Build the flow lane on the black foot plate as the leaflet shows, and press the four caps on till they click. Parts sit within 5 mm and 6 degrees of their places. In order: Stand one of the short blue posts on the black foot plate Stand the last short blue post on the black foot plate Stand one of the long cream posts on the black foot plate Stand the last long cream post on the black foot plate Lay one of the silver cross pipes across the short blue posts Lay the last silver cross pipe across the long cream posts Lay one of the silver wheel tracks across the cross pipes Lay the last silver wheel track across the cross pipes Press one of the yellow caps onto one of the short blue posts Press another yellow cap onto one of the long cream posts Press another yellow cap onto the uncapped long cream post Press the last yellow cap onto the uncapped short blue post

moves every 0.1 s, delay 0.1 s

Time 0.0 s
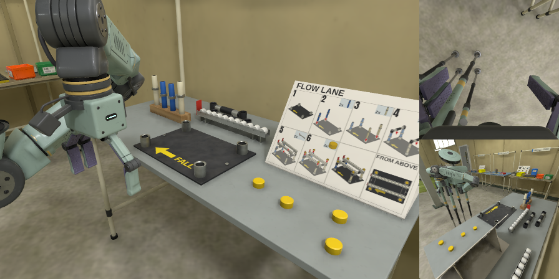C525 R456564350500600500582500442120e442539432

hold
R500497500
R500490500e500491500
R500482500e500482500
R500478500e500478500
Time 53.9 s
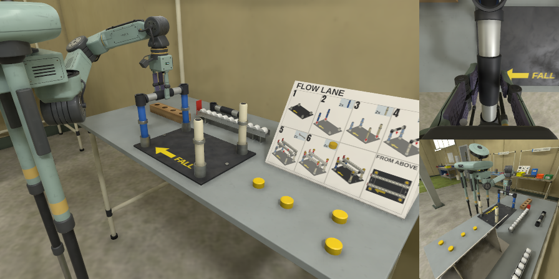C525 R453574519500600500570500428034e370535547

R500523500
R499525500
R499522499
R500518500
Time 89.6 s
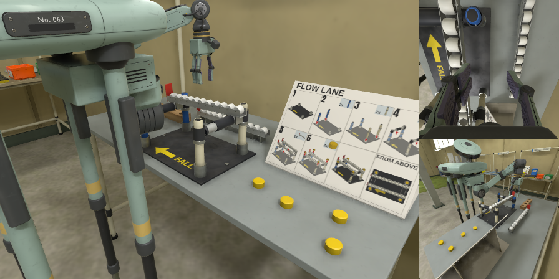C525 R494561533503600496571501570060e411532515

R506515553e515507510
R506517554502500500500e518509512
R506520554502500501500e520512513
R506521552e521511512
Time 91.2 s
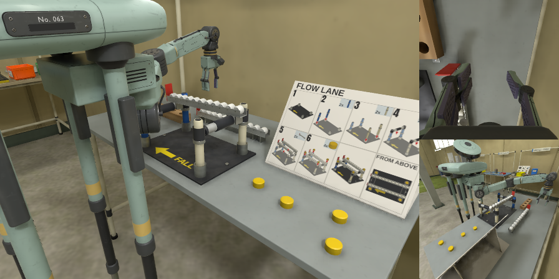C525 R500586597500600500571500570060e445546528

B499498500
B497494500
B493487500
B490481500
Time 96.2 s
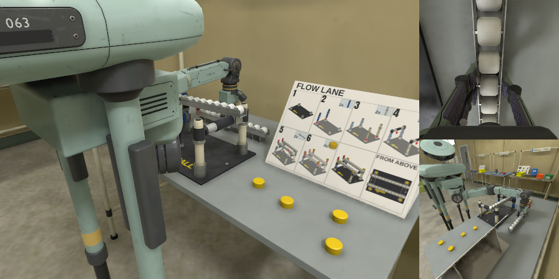C525 R520611540500600500572500570033e459557474

R500450499e508474497
R499446497e507472495
R499444496e509471494
R498447494e510472494
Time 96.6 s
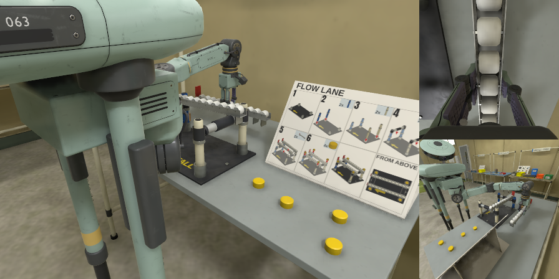C525 R520590539500600500572500570033e462546472

R497447492e508473493
R495447487e504475492
R494450482499500500500e499476491
R491454474e487477489
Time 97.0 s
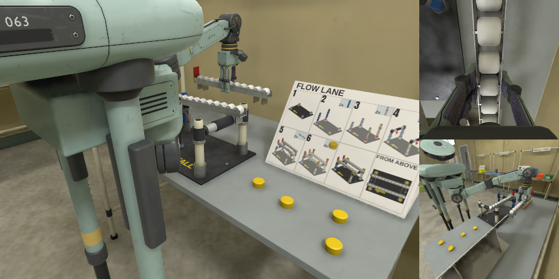C525 R519567535500600500572500569033e464535469

R488463467499500499500e474482490
R483477459e460490490
R480490454e453496489
R475499451498500499500e449501488
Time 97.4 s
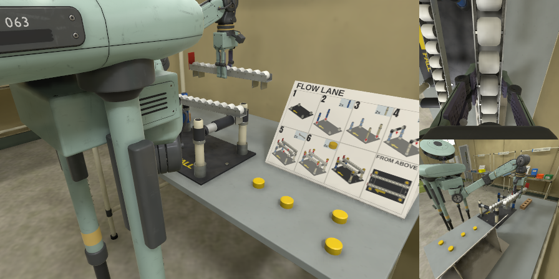C525 R514554522501600500572499570033e454530466

R472502453497500499500e452503486
R467503458497500499500e453505483
R463502461e455506481
R458501465498499499500e454506477
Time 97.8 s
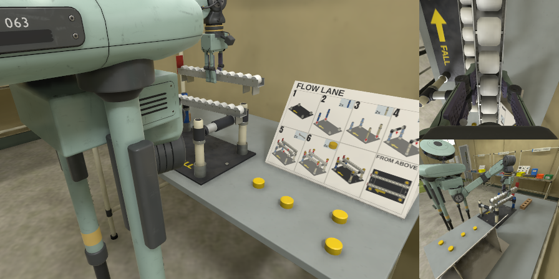C525 R501555500502600499572499570033e427531456

R455502470e454498468
R454504473497500499500e457498465
R454506474e459504465
R460511479e465502465
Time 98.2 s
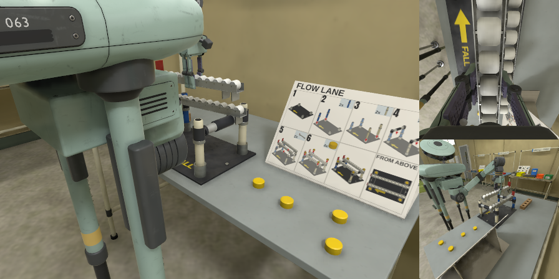C525 R484556488503600497571500570033e412531445

R468516484e471502468
R480518490499500500500e482506481
R492515496e490509493
R498509499e496506499
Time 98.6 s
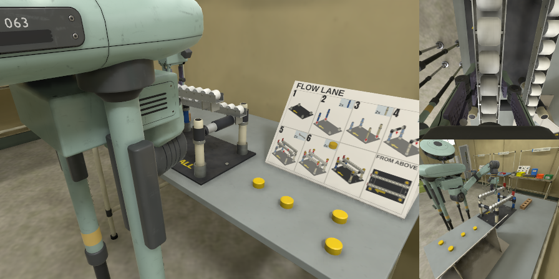C525 R471563480504600496572500570033e400535432

Re499501499
hold
hold
R500506501
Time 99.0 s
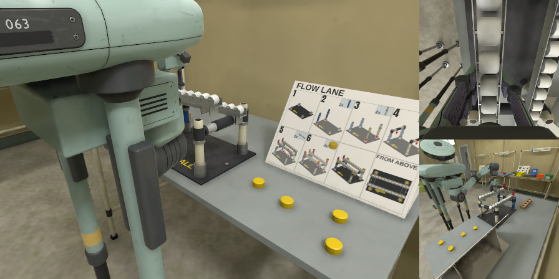C525 R470565480504600496571500570033e399535432

R500514501
R500517501
R500515501
R499513501
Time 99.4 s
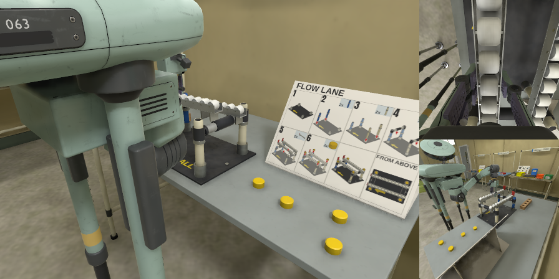C525 R470571480504600496571500570033e398539433

R500511500
R500511499
R500512500e497505499
R500512500e497504499
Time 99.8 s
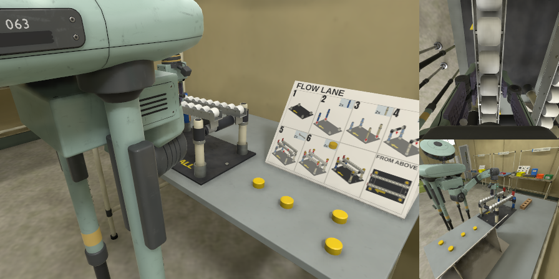C525 R470577480504600496571500570033e397541433

R500511500e497505499
R500507500e498503499
hold
hold
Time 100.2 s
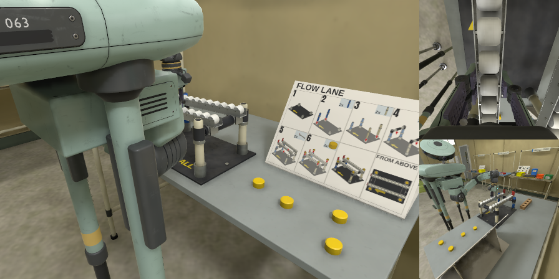C525 R470580480504600496571500570033e396542433

hold
R500501500500500500521
hold
hold
hold
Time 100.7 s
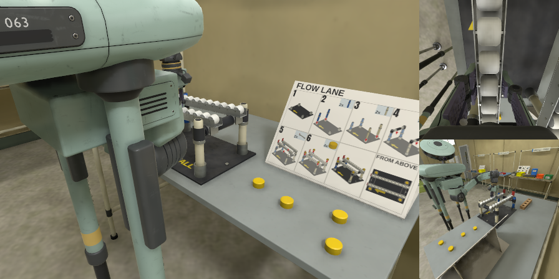C525 R470581480504600496571500570041e396543433

hold
hold
hold
hold
R500488500500500500508
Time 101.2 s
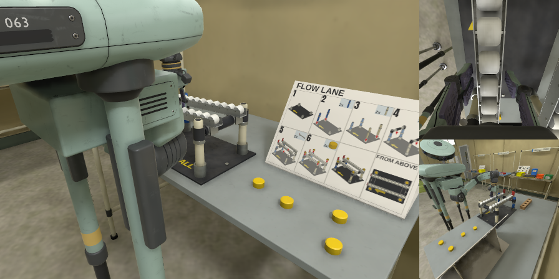C525 R470581480504600496571500570054e396543433

R501475499500501500500
R507462497500504500500
R515457493500509500500e516476507
R529463487500516500500
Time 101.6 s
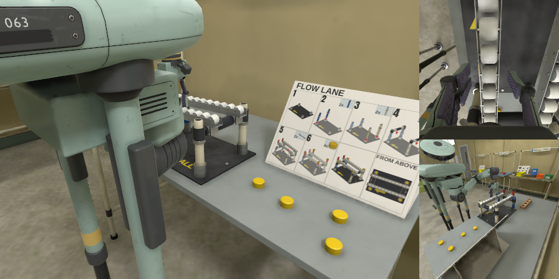C525 R472568479504600496574500567062e400535434

R541473481500523500500
R548484479501528501500
R550492478501529501500e533491527
R551498476501530500500e536493527
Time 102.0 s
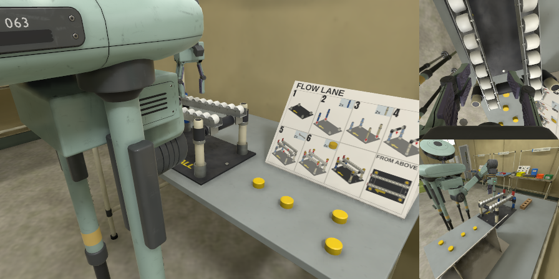C525 R487558473502600496591500542062e409531442

R549502475501530500500e536497526
R549505473501530499500e539500526
R548509472501530499500e540501524
R543514470501528499500e538504521
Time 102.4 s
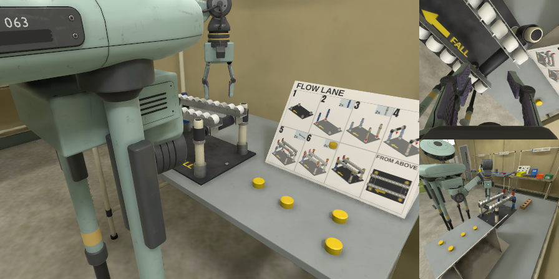C525 R512559461499600497600500493062e430529456

R540520466500528499500e538507520
R533526465500526499500e533510517
R525532464501524499500e527512515
R518537465500520499500e522515513
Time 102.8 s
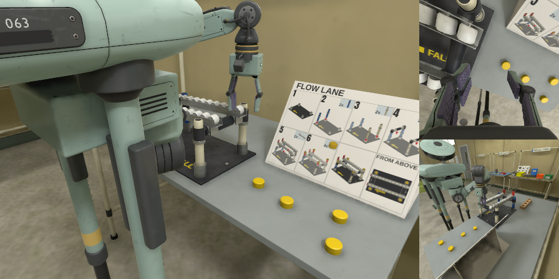C525 R528568447499600499589501454062e444532464

R514541466500517499500e520516512
R511546471500514499500e518519511
R509548476500512499500e516521511
R506547483500508499500e511520509
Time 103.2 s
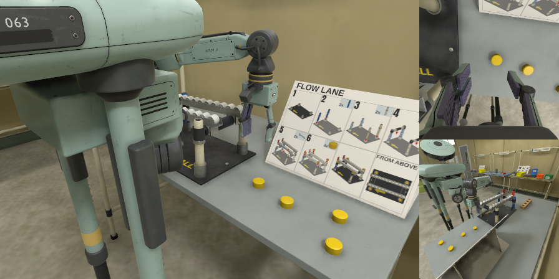C525 R534584435499600500576501435062e451537468

R503542490500505499500e506516506
R501533495
R500521499
R500510500
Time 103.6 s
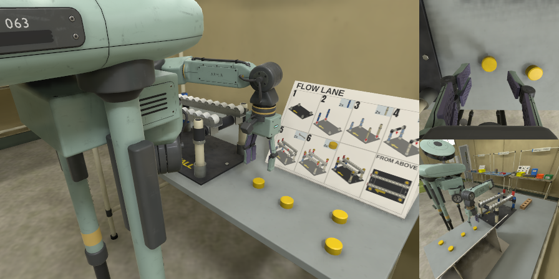C525 R535603430500600500570500428062e456545471

R500503500
hold
hold
hold
R499508501
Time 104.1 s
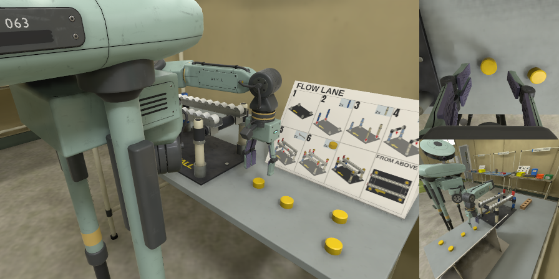C525 R535605430500600500570500428062e455546472

R499517500
R499523500
R499524500
R499520500
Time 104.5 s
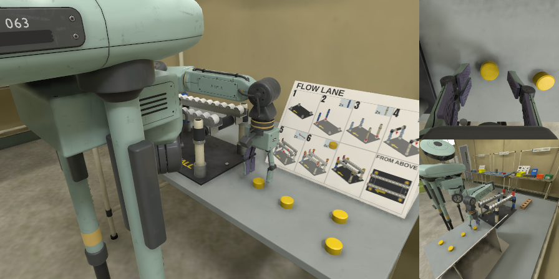C525 R535614430500600500570500429062e455550473

R500514500
R500507500
hold
hold
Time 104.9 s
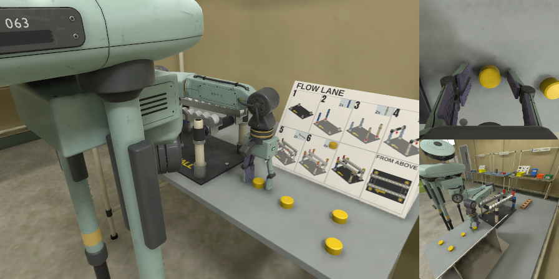C525 R535618430500600500570500428062e456553473

hold
R500500500499500500460
R500500500499500500460
R500500500500500500460
R500500500500500500460
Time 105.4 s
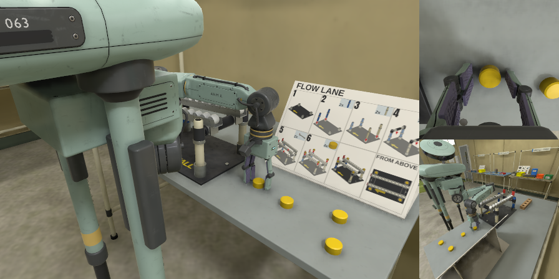C525 R535618430500600500570500429048e455553473

R500500500500500500460
R500500500500500500461
hold
hold
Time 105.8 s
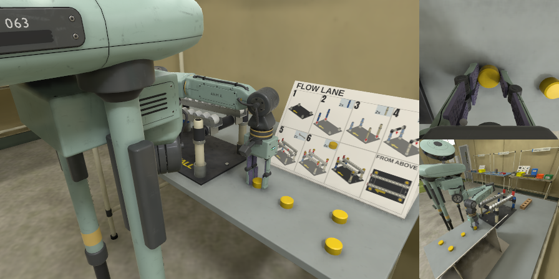C525 R535618430500600500570500428034e455553473

hold
hold
R500493500
R500481500e500488497
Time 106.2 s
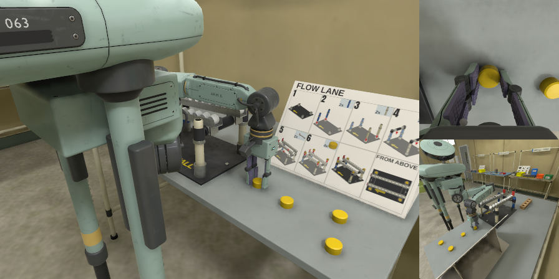C525 R535618430500600500570500428033e455553473

R500467501e497481496
R500454502e496478495
R498447503e495477493
R497445505
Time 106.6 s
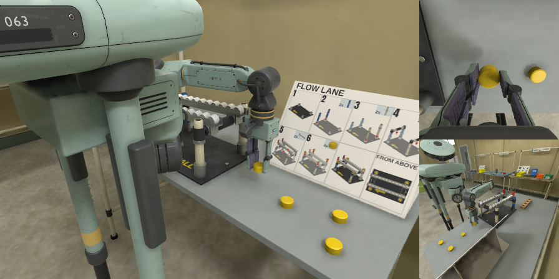C525 R535601430500600500570500428033e454546471

R495446509
R493445513
R489448519
R485453526e483487491
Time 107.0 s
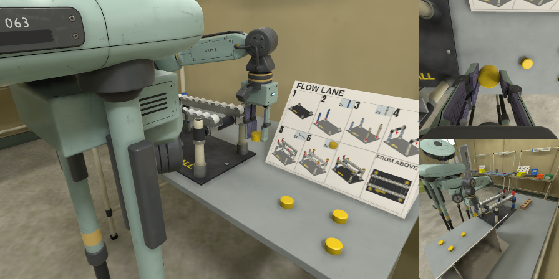C525 R532578434501600500570499428033e451538468

R481462534
R477472542e472493489
R475482547e468493487
R473488548e468492484
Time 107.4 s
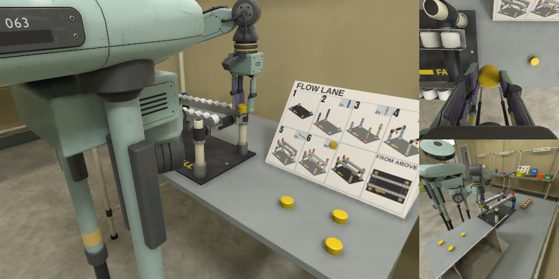C525 R522562453500600499570499428033e438533463

R473492549e472494485
R472494551e477498488
R472496551e479494487
R472498551e483496489
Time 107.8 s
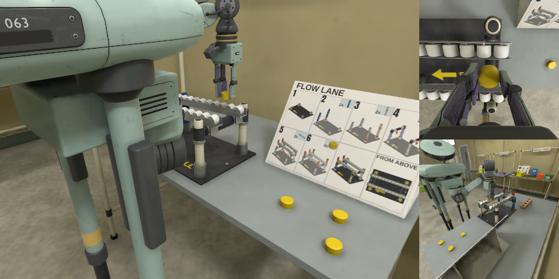C525 R511559471500600499570499428033e430532458

R472499550e489503495
R472500551e493509500
R472501551e495500497
R471502551e497493495
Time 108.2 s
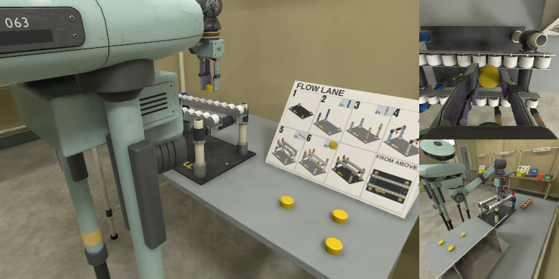C525 R497559495500600498570499428033e424533455

R472502550e502496499
R473502550e505503504
R472503552e509505507
R472503551e513504509
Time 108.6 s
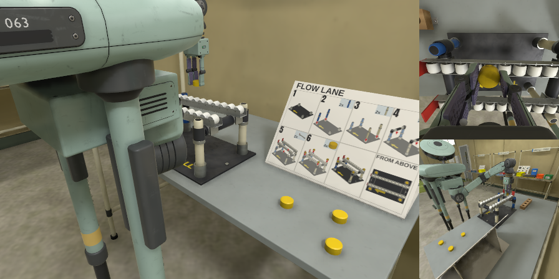C525 R486559513501600499570499428033e425532456

R473503549e517503510
R477503543e518502509
R482505535
R487507524
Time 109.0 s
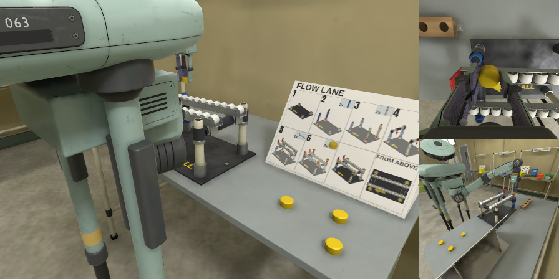C525 R474560534501600499570499428033e434534461

R493507513
R498503505
hold
hold
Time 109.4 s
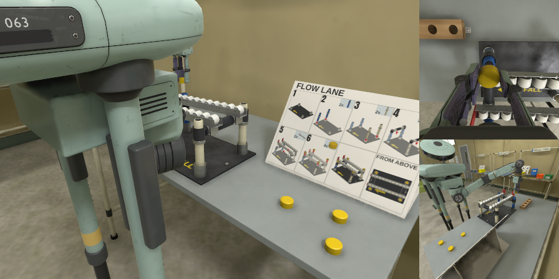C525 R472562537500600500570500428033e436535462

hold
R501510500
R501520500
R500524501
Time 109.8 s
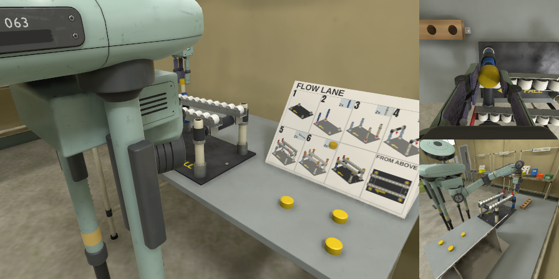C525 R472566537500600500570500428033e434537462

R500521501
R501517500e493506498
R500513500
R500510500
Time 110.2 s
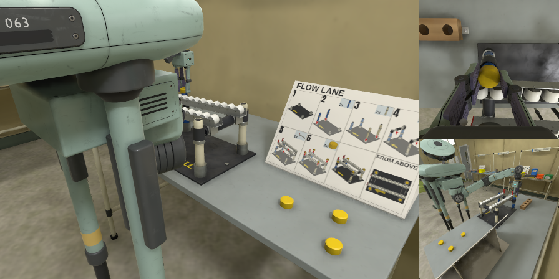C525 R473573538500600500570500428033e432540462

R500510500
R500511500
R500510500
R500505500
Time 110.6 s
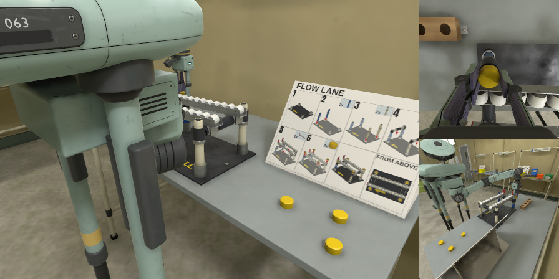C525 R472577537500600500570500429033e430542462

R501502501
R501499501
R501497500
hold
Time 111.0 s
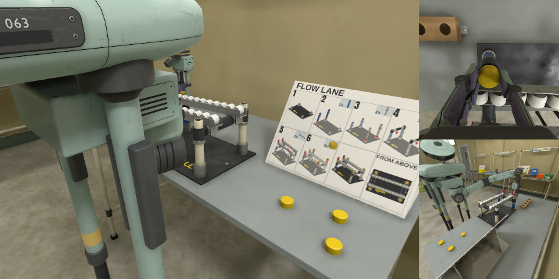C525 R472577537500600499570500429033e430542462

hold
R500500500
R500503500501500500522
hold
R501503500
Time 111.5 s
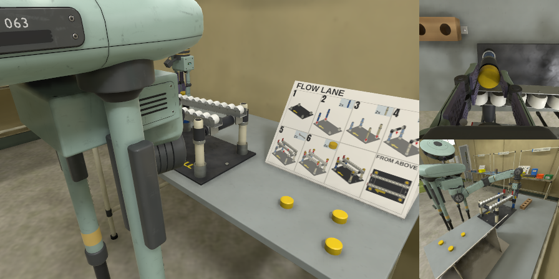C525 R472577537500600500570500428040e430543462

hold
hold
hold
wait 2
R500488500500500500506
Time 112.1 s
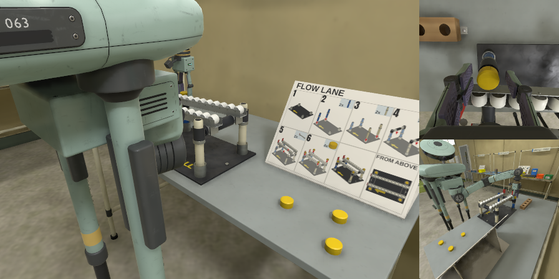C525 R473578537500600500570500428056e429543462

R501476497
R509470483e500483494
R516473469e492483490
R522478459e487487488
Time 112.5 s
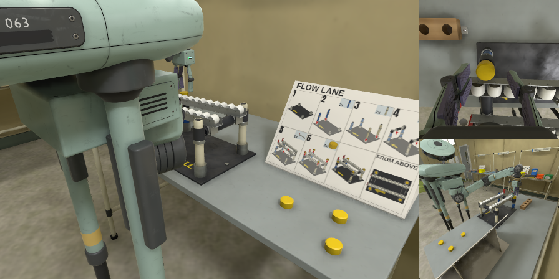C525 R475568533500600501570501429062e429537460

R524487454e486493489
R525493451e486495490
R525497450e488496491
R526498449498500499500e491495492
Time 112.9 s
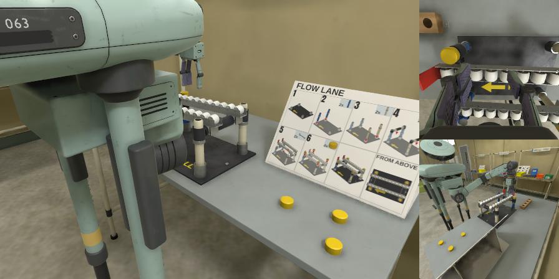C525 R485563516499600501570501428062e425534456

R526498451e495495494
R526497452e499493496
R526498451e501492497
R526498449e503491497
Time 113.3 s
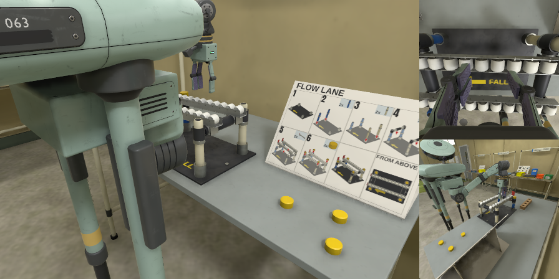C525 R496562495500600501570501428062e422531453

R526498449e507496502
R527498450
R527498450e515498508
R526498450
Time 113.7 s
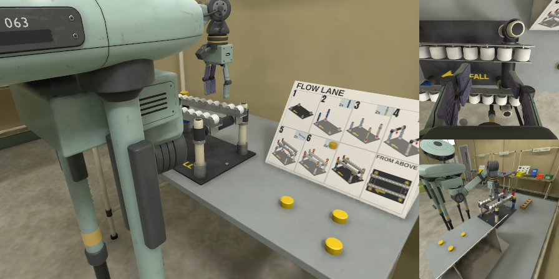C525 R509560471500600501570501429062e426528454

R526499450
R527500449
R527501450e529496511
R526503451e533499513
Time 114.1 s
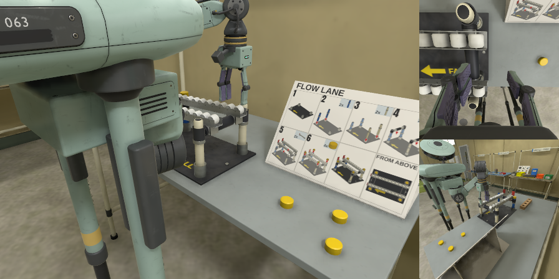C525 R521560450500600501570501429062e436524457

R526504450e539501514
R526504451e545504515
R526505450e550504513
R526507450e555505510
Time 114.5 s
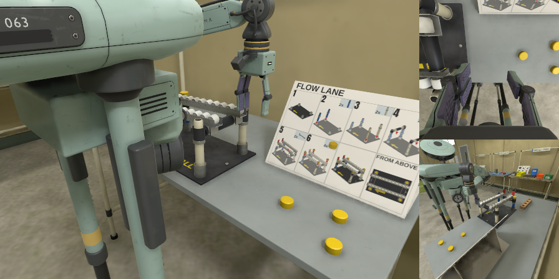C525 R532562429500600500570500429062e455524463

R526509451e554501504
R526511451e557503501
R525513453e559508499
R525516453e560508494
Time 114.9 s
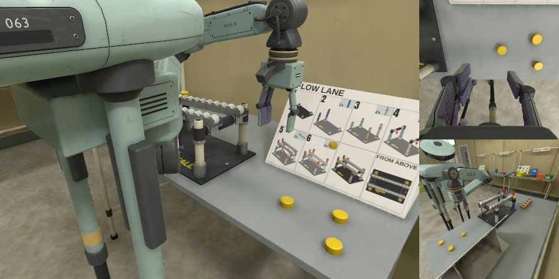C525 R542565411500600500570501429062e473525464

R525519454e558509490
R524522455e555511487
R523525457e550510483
R522528459e551517482
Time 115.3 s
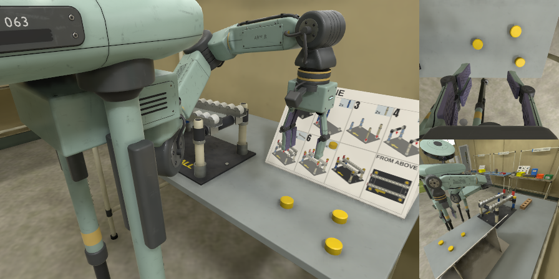C525 R555574389499600500570501428062e504529458

R522531460e548518480
R521536462
R518539468
R512540477
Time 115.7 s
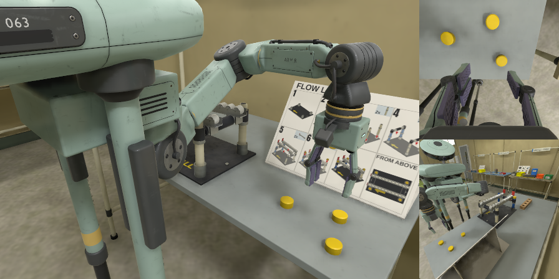C525 R564589372499600500570501428062e523536450

R508539486
R504532494
R502521499
R500511501
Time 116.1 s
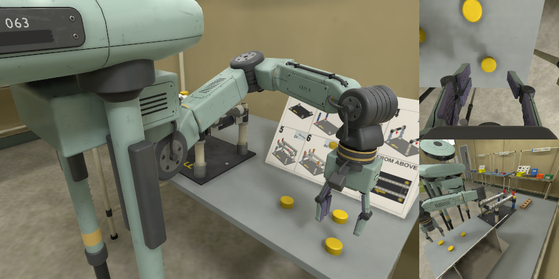C525 R567602366500600500570500428062e528541448

hold
hold
hold
R499508500
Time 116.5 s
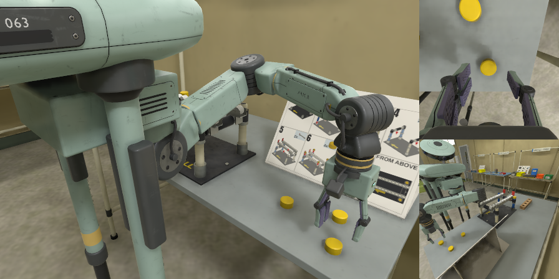C525 R567605366500600500570500428062e528542448

R498517499e502505500
R498522499e503506499
R499523500e503508500
R499520500500501500500
